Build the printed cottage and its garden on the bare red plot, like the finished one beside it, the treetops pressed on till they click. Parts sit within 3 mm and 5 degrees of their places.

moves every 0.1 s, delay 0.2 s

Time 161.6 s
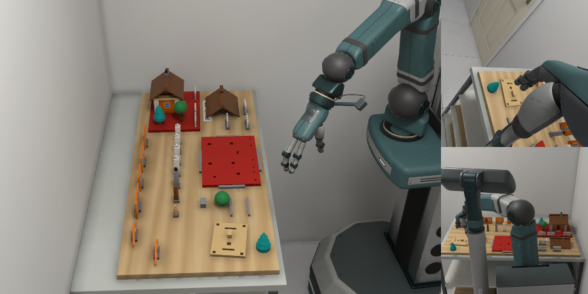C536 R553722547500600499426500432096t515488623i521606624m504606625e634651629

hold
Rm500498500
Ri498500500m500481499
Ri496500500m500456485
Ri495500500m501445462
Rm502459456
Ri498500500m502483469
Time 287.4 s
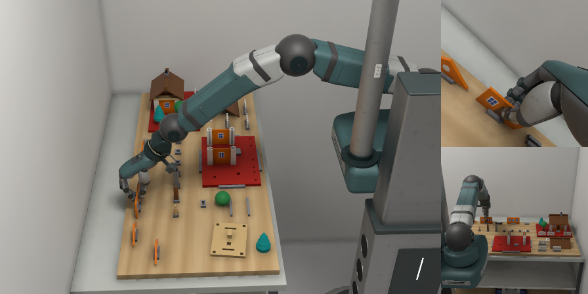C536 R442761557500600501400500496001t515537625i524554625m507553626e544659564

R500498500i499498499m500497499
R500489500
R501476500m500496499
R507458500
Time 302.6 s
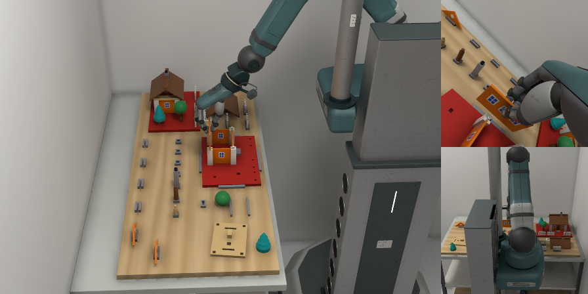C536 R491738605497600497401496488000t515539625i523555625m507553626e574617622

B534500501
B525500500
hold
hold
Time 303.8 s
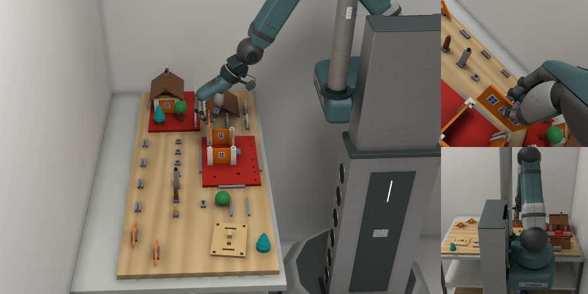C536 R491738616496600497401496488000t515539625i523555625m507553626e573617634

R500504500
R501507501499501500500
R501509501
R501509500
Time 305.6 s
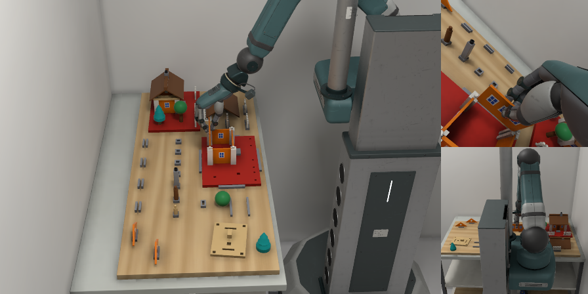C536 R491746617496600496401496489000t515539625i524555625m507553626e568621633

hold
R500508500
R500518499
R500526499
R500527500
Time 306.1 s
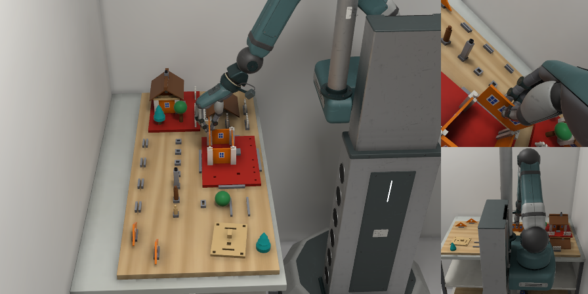C536 R491746617496600496401496489000t515539625i524555625m507553626e568621633

R501522500
R501515500
R500508500
Ri499496499m499496499
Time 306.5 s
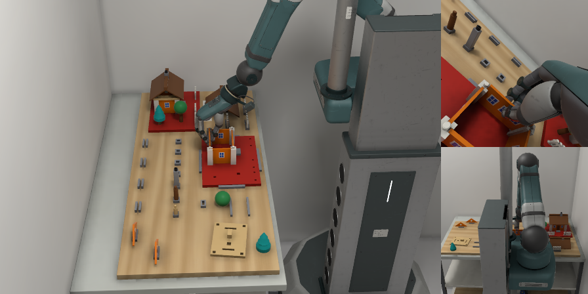C536 R491757617497600496401496489000t515539625i524555625m507553626e561627632

hold
hold
Rt500504499i500498499m500498499
R500499500t500501500i500501500m501500500
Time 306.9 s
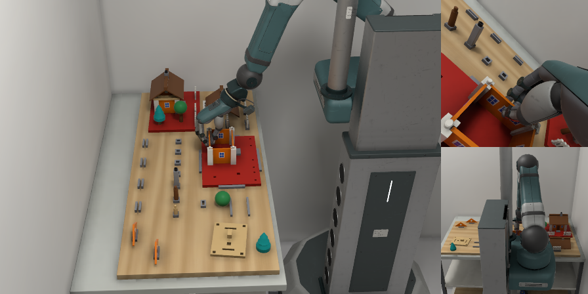C536 R491759617496600496401496489000t515539625i524555625m506553626e560629632

Rt500498500i500503500m500502500
R500499500t500496500i500505500m500504500
R500499500t500493499i500507500m500509499
R500496500i500504500m500507499
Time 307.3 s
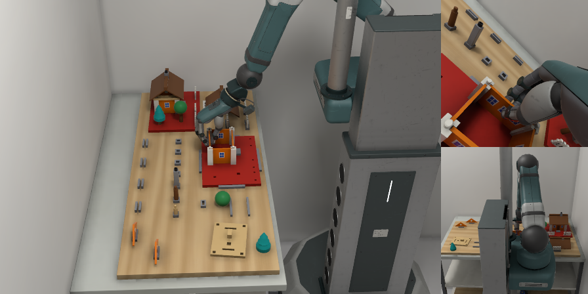C536 R491758617496600496401496489002t515538625i524556625m507554627e560629632

R500483500t500497499m500504499
R501471500
R501476500t500501500
R501490500
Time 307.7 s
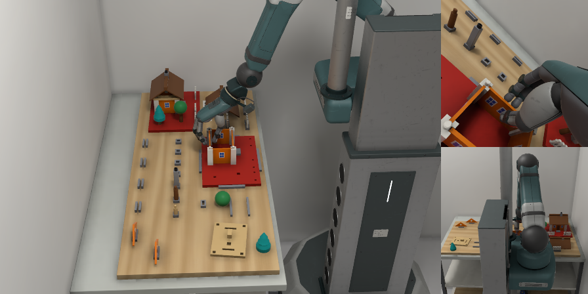C536 R491756617497600496401496489015t515532624i524561625m507562626e562627632

hold
hold
hold
Rt500495501i500507502m499496498
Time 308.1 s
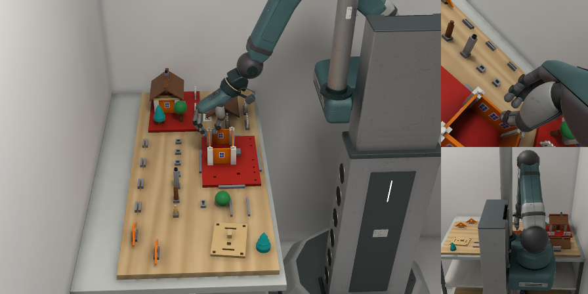C536 R491750617496600496401496489014t515532624i524561625m507562625e566623633

Rt500482503i498521503m498486485
Rt500467501i495534501m499480466
Rt500463498i495535497m501487458
Rt500472496i494523495m501496470
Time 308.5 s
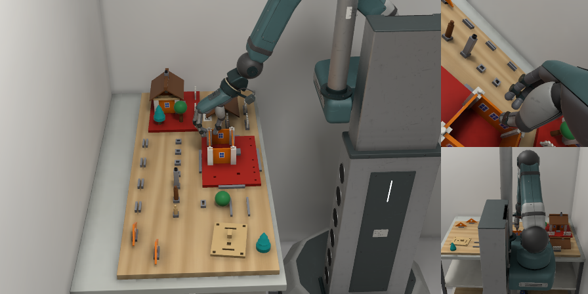C536 R491750617496600496401496489021t515526626i524570627m505556621e566623633

Ri495511497m501500486
Rm500500495
Rm500501496
R501498504500501500500t500505501i499491501
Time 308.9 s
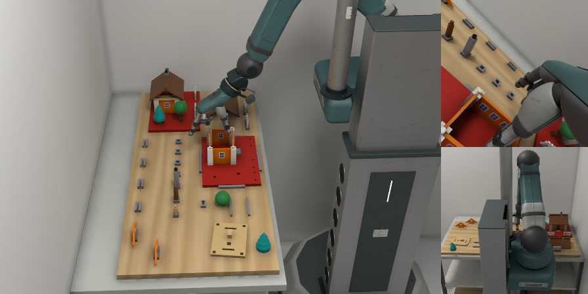C536 R491750617496600496401496489068t515489624i517603625m506542579e566623633

R506494523503501500500t500511502i500482502
R513489544506502500500t500515501i500483501
R518491559508502500500t500512500i500487500
R520496565509503499500t500510500i500488500
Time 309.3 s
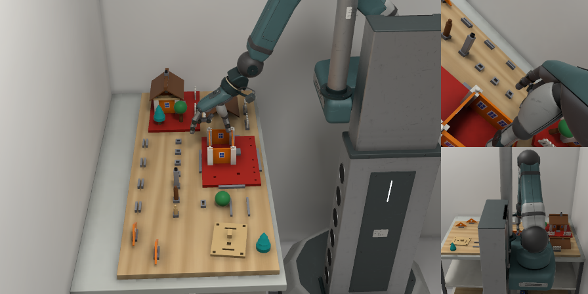C536 R492749620496600497401496489061t515493624i515596625m506543575e567622634

R520500567509503499500t500511500i500487500
R520504566509504498500t500512500i500488500
R516522552507503498500t500510500i500488500
R510539536505502499500t500509500i500488500
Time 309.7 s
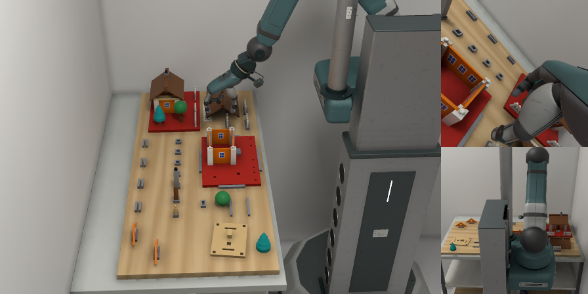C536 R499747645497600509400498493037t515508625i515578625m506543575e572617644

R504534519t500509500i500495500
R502515508t500510500i500495500
Rt500511500i500497500
Rt500503499i500494499m500500499
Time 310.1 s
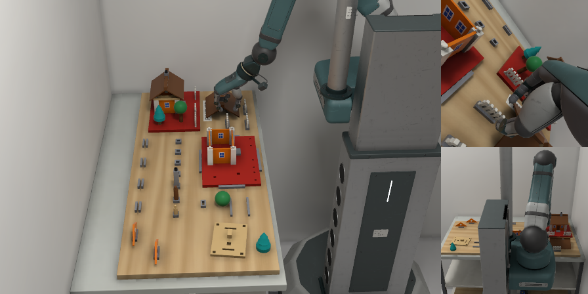C536 R504758660499599516400500496019t515520625i515565625m506543575e565623651

Rt500504500i500499500m500501500
Rt500503499i500497499m500500499
R500499501t501506499i501496499m500500497
Rt500501500i500499500m500499500
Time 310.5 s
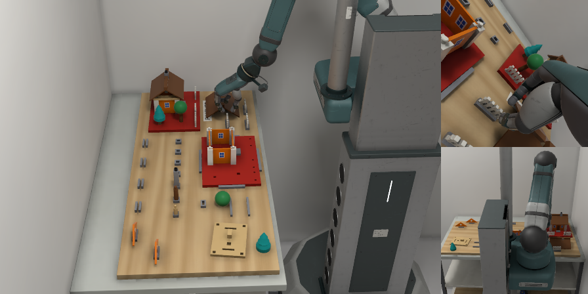C536 R504758661499599516400500496009t515528624i515561625m506543574e565624652

Rt500503499i500497499m500500499
Rt499499501i499504501m500500502
R500500500
Rt500499501
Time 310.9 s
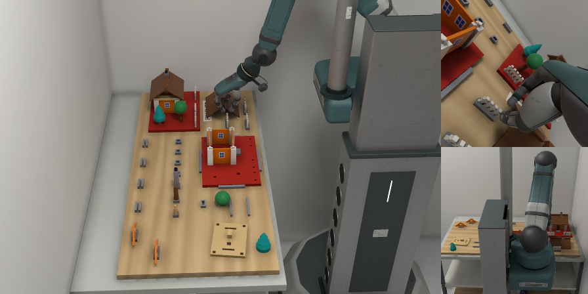C536 R504758661499599516400500496003t515533624i516558624m506543573e565624652

R500507500i500501500
R501519500
R501522500
R500514500
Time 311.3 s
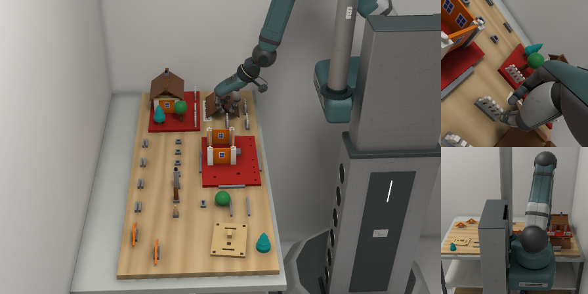C536 R504759661499599516400500496006t515532625i515562625m506543574e564624652

hold
hold
hold
hold
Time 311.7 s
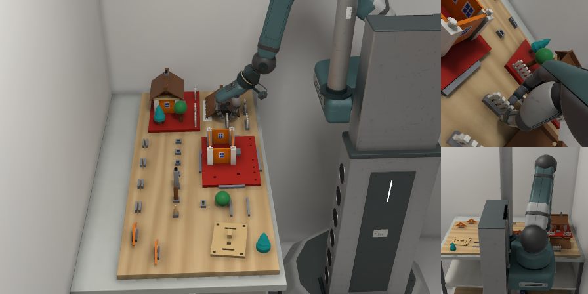C536 R504765661499599516400500496006t515532625i516561625m506543574e560629653

Rt500506499i500496500
hold
Rt500506500i500496500
Rt500504500i501495500
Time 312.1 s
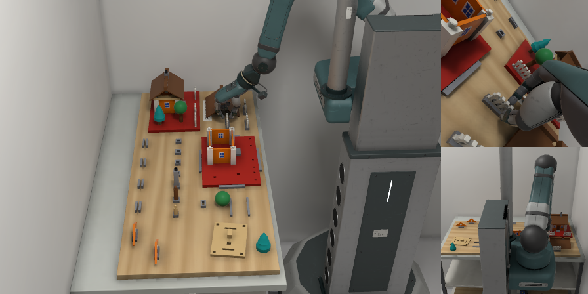C536 R504765661499599516400500496002t515534624i516560625m506543574e560629653

Rt500503500
Rt500501500i500498500
Rt500503499i500497499m500500499
Rm500500497
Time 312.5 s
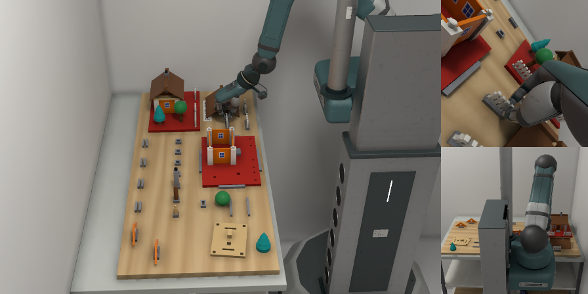C536 R504765661499599516400500496000t515538625i516556626m506543574e560629653

R500498500t501505499i501496499
R500490500m500500497
R502481499m500500498
R513473496t500504499m500500498
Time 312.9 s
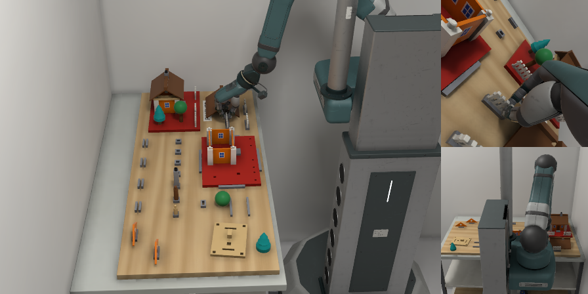C536 R504764661499599516400500496000t515539625i516556626m506543572e560629653

R526472491499500500500
R540481486498500500500
R545492484
R531499489499500499500
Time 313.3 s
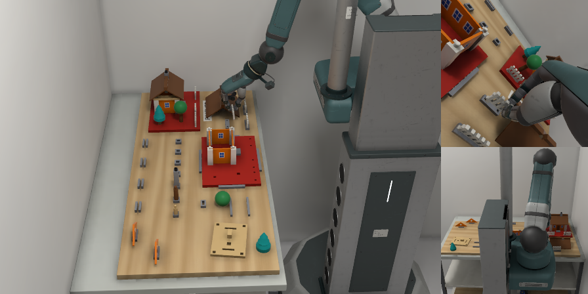C536 R511754658499599515400499496000t515539625i516556626m506544570e568620651

R513501496
hold
hold
R500498513501503505500
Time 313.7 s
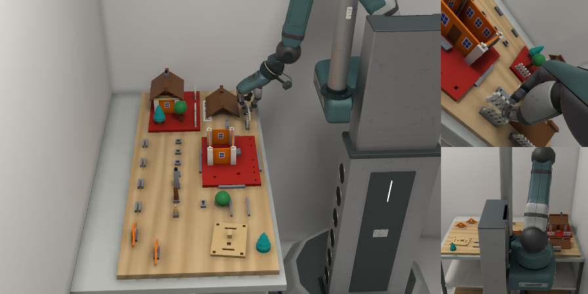C536 R522754655499599514400500496000t515539625i516556626m506544569e574616649

R500497524502505509500
R500498521502504507500
R501499509
hold
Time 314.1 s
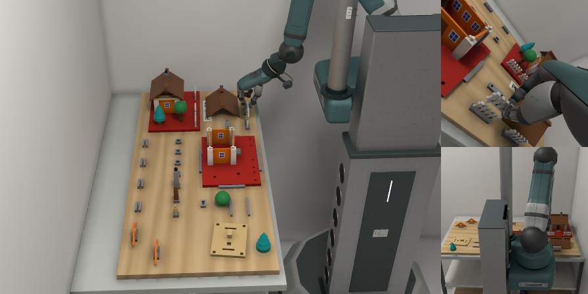C536 R521753661493598516400492501000t515539625i516556626m506544569e573617651

R500500501500500500500
R500500501 B499500500
B491500499
B476500498
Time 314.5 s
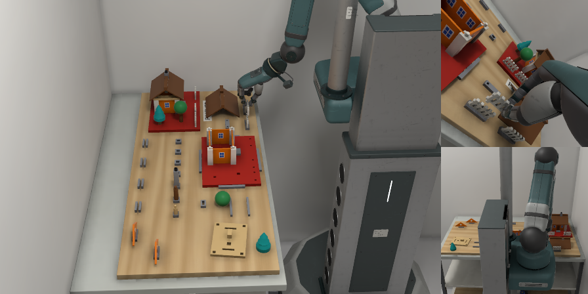C536 R521753662492598517400492501000t515539625i516556626m506544569e573617652

B459500497
B449500496
B447500495
B454500495
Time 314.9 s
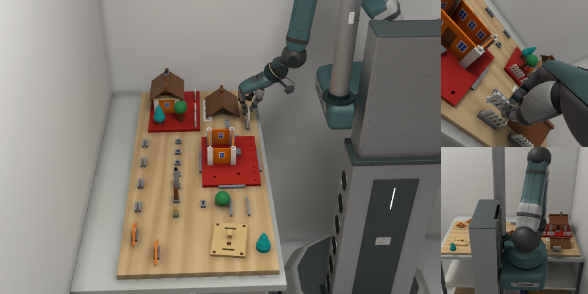C536 R522753651492598516400492502000t515539625i516556626m506544569e574617644

B467500496
B484500498
hold
hold
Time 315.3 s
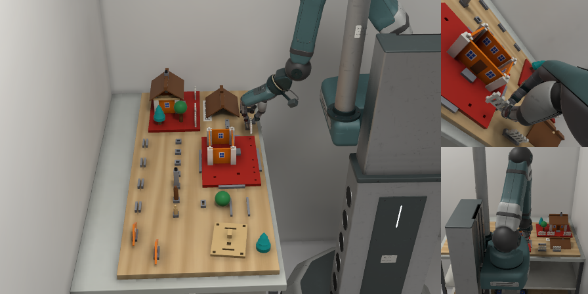C536 R523753635492598517400492503000t515539625i516556626m506544569e575617626

hold
hold
hold
Rt501504499
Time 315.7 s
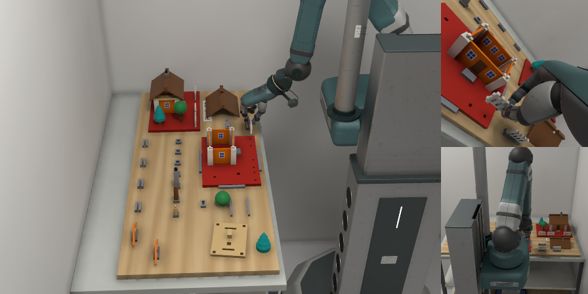C536 R523753635492598517400492503000t515539625i516556626m506544569e575617625

hold
hold
R501512497
R501523494500499501500
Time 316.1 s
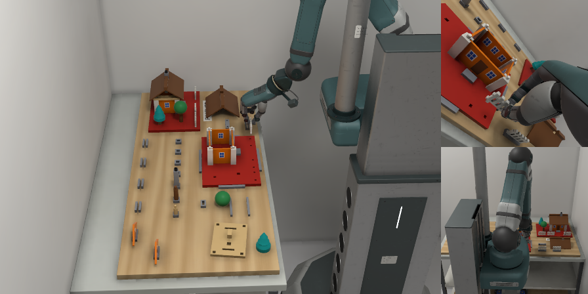C536 R523753635492598517400492503000t515539625i516556626m506544569e575617625

R500524495
R500517497
R501508499500500500500
hold
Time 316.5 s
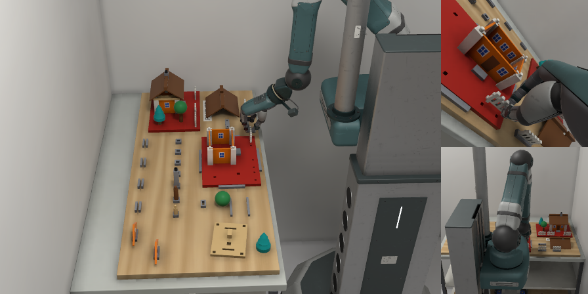C536 R523760634491598516400491502000t515539625i516556626m506544569e568622626

hold
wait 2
R500501500501499500500
R500501501502498499500
R500502501
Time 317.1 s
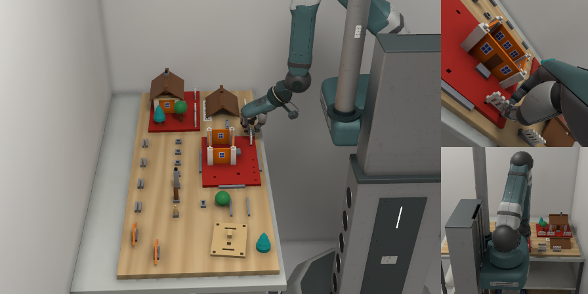C536 R523762633491598516400491502000t515539625i516556626m506544569e566624626

R500502500
R500503500
R500503500
hold
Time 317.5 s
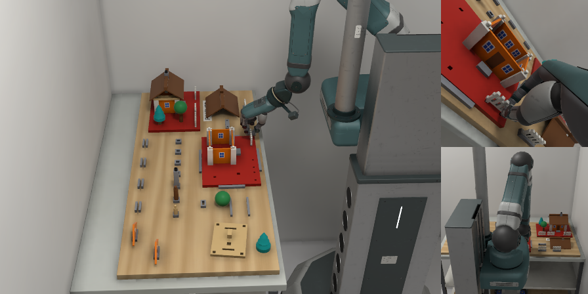C536 R523762634492598518400492500000t515539625i516556626m506544569e565625626

hold
hold
R501503500
R500505501
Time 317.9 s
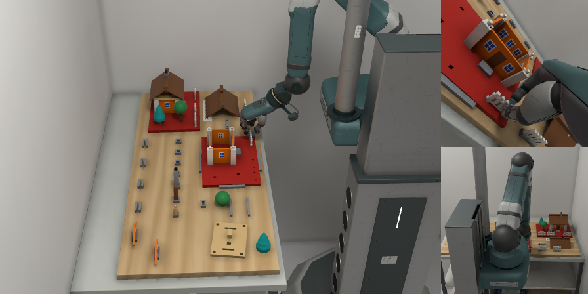C536 R523763634492598518400492500000t515539625i516556626m506544569e565626626

hold
hold
hold
hold
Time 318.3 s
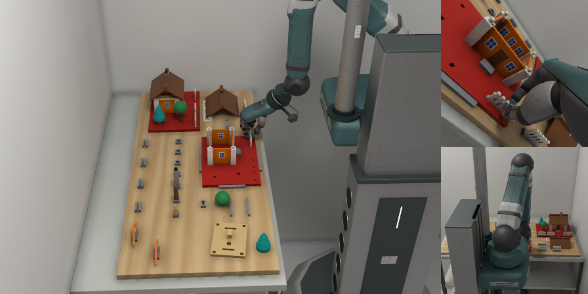C536 R523765634492598518400492500000t515539625i516556626m506544569e564627627

hold
Rt501502499i500498499
Rt501500500i500499500
Rt500498500i500502500
Rt500496500i500504500
Rt499493500i499507500m500500501
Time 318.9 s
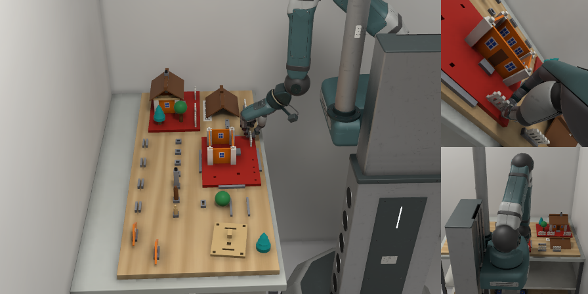C536 R523764634492598518400492500000t516538625i516556626m506544569e564627627

Ri499505500m500500502
Rt500497500m500500502
Rm500500502
Rm500500502
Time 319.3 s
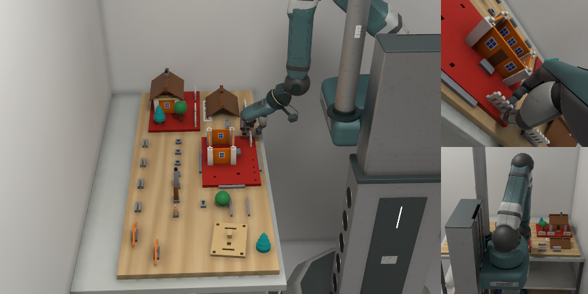C536 R523765634492598518400492500004t515533625i516561626m506544570e564627627

Rm500500502
R501492500i500499500m500500502
R500478500
R499471509502500500500
R497476526506500498500
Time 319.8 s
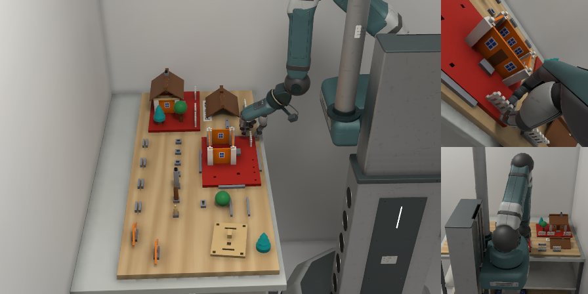C536 R523764634492598518400492500006t515532625i516562626m506543574e564626627

R495487542509499496500
R494495551511499495500
R495505548510498496500
R497519539508499496500
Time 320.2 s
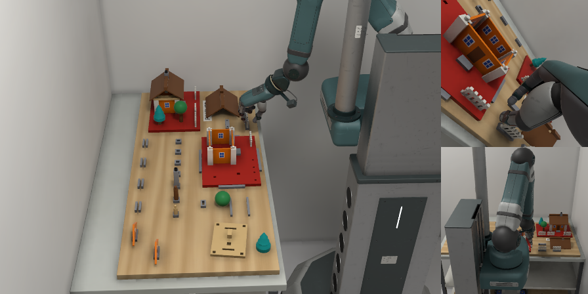C536 R522754643494597524400494499006t515532625i516561626m506543574e573619628

R498527526505499497500
R500526513
R501517504
R501508500
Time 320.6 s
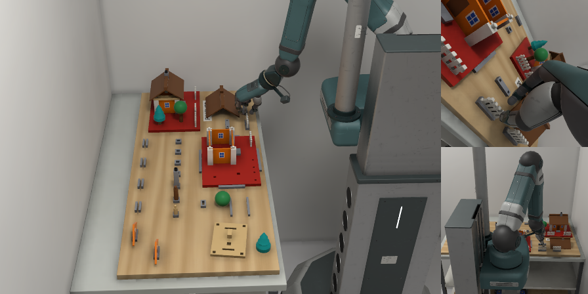C536 R520760659499594535400500496006t515532625i516561626m506543574e569624637

hold
hold
hold
Rt500506500i501493500
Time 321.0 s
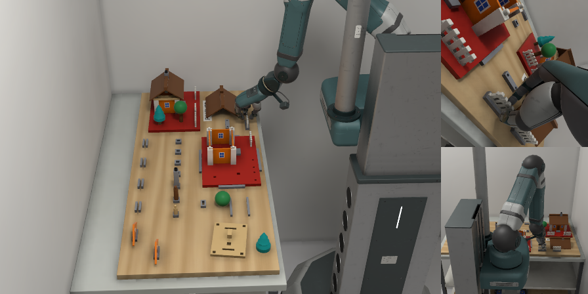C536 R521765660499594535400501496006t515532625i516561626m506543574e566628639

hold
Rt500506500i501493500
Rt500506499i501494499
R501494500t500502499i500497499
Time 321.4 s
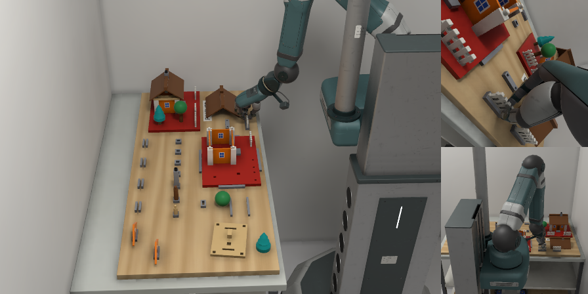C536 R521765660499593535400501496000t515536625i516556626m506543574e566628639

R501485500t500504498i500495498m500500499
R502476494499500500500m500500497
R503470483497500500500
R503474481496500499500m500500497
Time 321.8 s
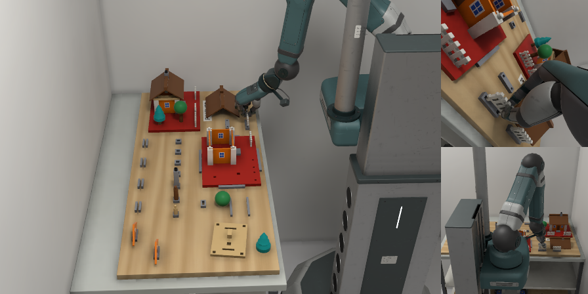C536 R521761660499594535400500496000t515537624i516554626m506544574e568626638

R502487488
hold
hold
hold
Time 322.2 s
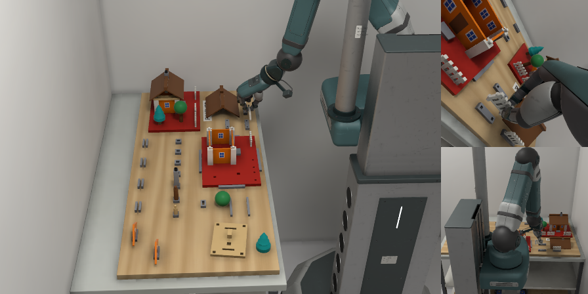C536 R522753654500595532400501496000t515537624i516554626m506544570e576618632

B497500500
R500499500 B486500500
B471500500
B456500500
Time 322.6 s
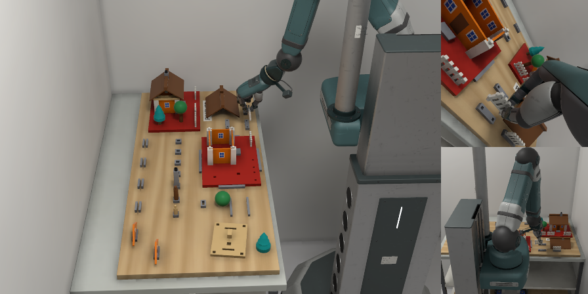C536 R522753653500595531400501496000t515537624i516554626m506544570e576618632

B446500500
B439500500
B438500499
B441500499
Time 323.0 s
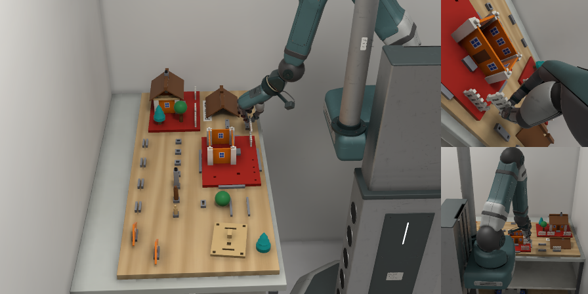C536 R522753635500595532400501496000t515537624i516554626m506544570e576618616

B449500500
B460500500
B476500500
B491500500
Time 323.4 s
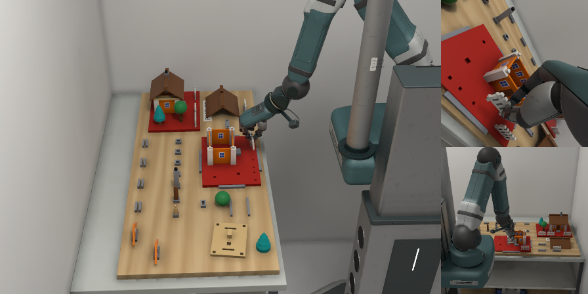C536 R523753612500595532400501496000t515537624i516554626m506544570e577618593

hold
hold
hold
hold
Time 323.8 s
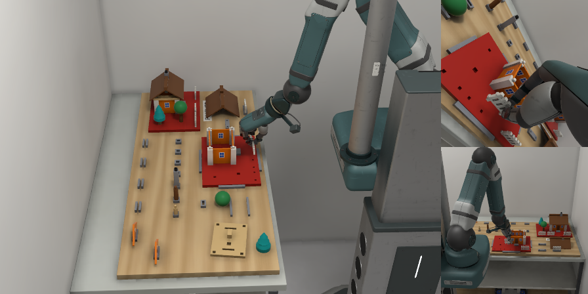C536 R523753608500595532400501496000t515537624i516554626m506544570e577618586

hold
hold
hold
R502511496500501505500
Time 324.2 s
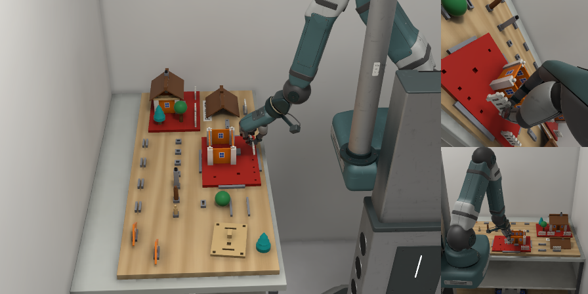C536 R523753608500595532400501496000t515537624i516554626m506544570e577618586

R505521493500503509500
R505524494500502508500
R502518497500501504500
R501510499
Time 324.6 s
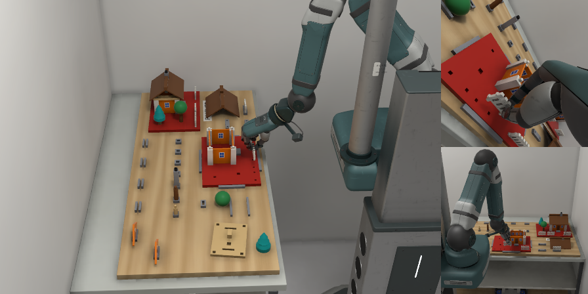C536 R524758606493595532400494499000t515537624i516554626m506544570e573621588

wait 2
R500500500
hold
R500501500
R500502500499501500500
R500503501
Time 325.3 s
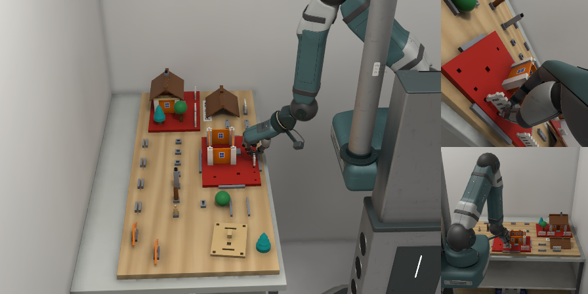C536 R524762606492594532400492499000t515537624i516554626m506544570e568626589

R500504501
R500503500
hold
hold
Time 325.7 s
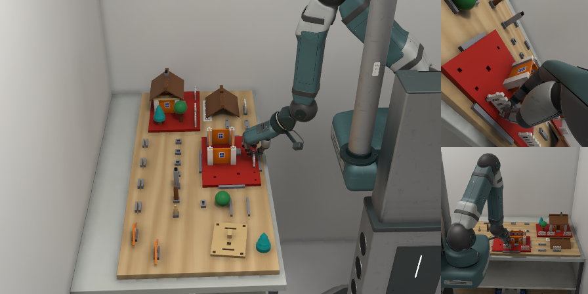C536 R524763606492595531400492500000t515537624i516554626m506544570e567627590

R500500500
R500501500
R500502500
R500504500
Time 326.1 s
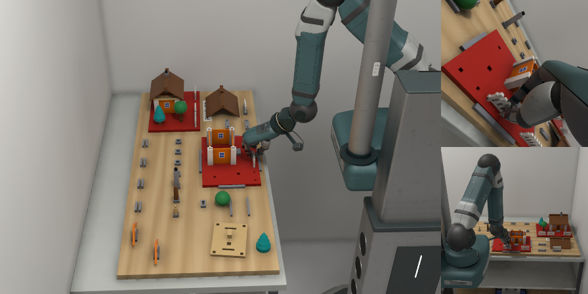C536 R524764606492595531400492500000t515537624i516554626m506544570e567627590

hold
hold
hold
hold
